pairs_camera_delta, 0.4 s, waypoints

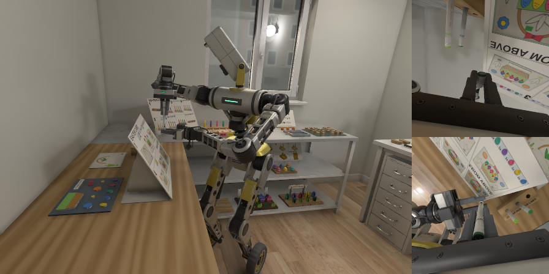R -216 -126 1157, -7 99 15, -96 -11 24, 12. L -223 -33 1185, -97 -11 24, -26 27 -93, 14. Base. Camera 495, 4 -96 -29

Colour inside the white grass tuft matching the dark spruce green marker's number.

R: position x=-1 y=-9 z=-2 rotation rx=+0.1 ry=+0.0 rz=+0.0 grip=-12 | L: position x=+0 y=+0 z=+0 grip=-14 | base forward=+0 left=+0 turn_left=+0.0
